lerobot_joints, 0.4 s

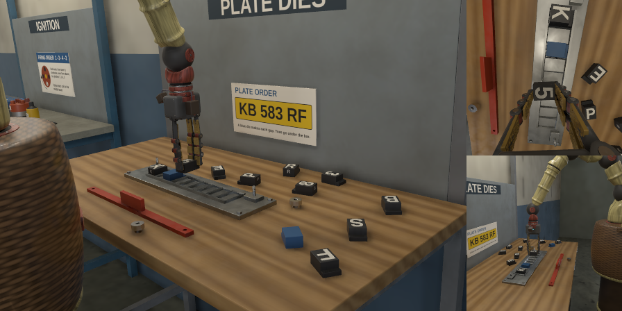R joints -35 31 37 84 -1 28 96, 500 324 96, -1 -2 -100, 87 49 -1, 47. Torso joints 415. Base. Camera 188 -857 440, 34 90 -27, 93 -37 -6
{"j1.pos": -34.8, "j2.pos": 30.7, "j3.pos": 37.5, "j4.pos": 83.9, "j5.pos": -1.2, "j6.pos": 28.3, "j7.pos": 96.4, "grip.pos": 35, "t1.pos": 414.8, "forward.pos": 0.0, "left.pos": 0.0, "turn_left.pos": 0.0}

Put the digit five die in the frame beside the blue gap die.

{"j1.pos": -39.2, "j2.pos": 35.8, "j3.pos": 35.6, "j4.pos": 78.3, "j5.pos": 0.5, "j6.pos": 30.2, "j7.pos": 107.3, "grip.pos": 30, "t1.pos": 414.8, "forward.pos": 0.0, "left.pos": 0.0, "turn_left.pos": 0.0}
